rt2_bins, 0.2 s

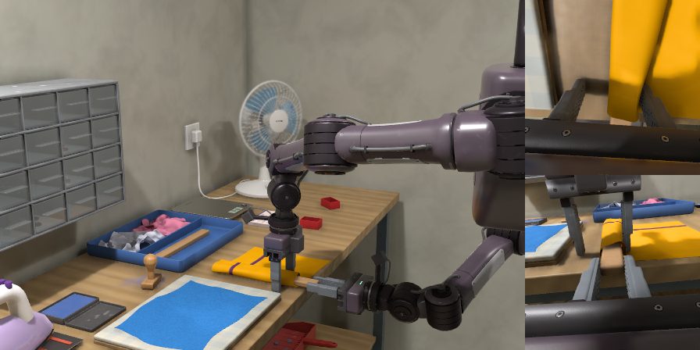R 465 -45 833, 100 -8 0, -8 -100 0, 27. L 539 -36 835, 0 0 -100, -8 -100 0, 64. Base. Camera 75 1174 1405, 38 -89 -24, -92 -39 -1

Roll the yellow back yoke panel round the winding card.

0 128 131 127 128 128 128 207 128 131 128 128 128 128 108 128 128 128
